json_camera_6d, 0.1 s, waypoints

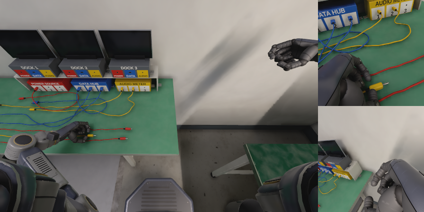R 384 -146 437, -81 46 36, -19 -79 58, 11, tips 17 29 107, 18 66 108, 6 43 74, -10 40 66, -22 39 60. L -347 144 640, 51 51 70, 0 81 -59, 8, tips 18 -31 106, 18 -63 108, 7 -44 74, -10 -40 66, -21 -39 60. Base. Head 0 54. Camera 1411, 0 -59 -81
{"right": {"position": [0.384, -0.146, 0.437], "rotation": [-0.550, -0.398, -0.734, -0.195, -0.794, 0.576], "gripper": 0.011, "thumb": [0.017, 0.029, 0.107], "index": [0.018, 0.066, 0.108], "middle": [0.006, 0.043, 0.074], "ring": [-0.010, 0.040, 0.066], "little": [-0.022, 0.039, 0.060]}, "left": {"position": [-0.347, 0.144, 0.640], "rotation": [0.863, -0.301, -0.407, 0.005, 0.809, -0.588], "gripper": 0.008, "thumb": [0.018, -0.031, 0.106], "index": [0.018, -0.063, 0.108], "middle": [0.007, -0.044, 0.074], "ring": [-0.010, -0.040, 0.066], "little": [-0.021, -0.039, 0.060]}, "base": [0.000, 0.000, 0.000], "head": [0.002, 0.942]}

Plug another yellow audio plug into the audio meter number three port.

{"right": {"position": [0.384, -0.145, 0.436], "rotation": [-0.548, -0.395, -0.738, -0.200, -0.794, 0.574], "gripper": 0.012, "thumb": [0.018, 0.029, 0.107], "index": [0.018, 0.065, 0.108], "middle": [0.006, 0.043, 0.075], "ring": [-0.010, 0.040, 0.066], "little": [-0.021, 0.039, 0.060]}, "left": {"position": [-0.342, 0.150, 0.648], "rotation": [0.866, -0.304, -0.397, 0.015, 0.809, -0.587], "gripper": 0.008, "thumb": [0.018, -0.031, 0.107], "index": [0.018, -0.064, 0.108], "middle": [0.007, -0.044, 0.075], "ring": [-0.010, -0.040, 0.065], "little": [-0.021, -0.039, 0.059]}, "base": [0.000, 0.000, -0.001], "head": [-0.001, 0.940]}
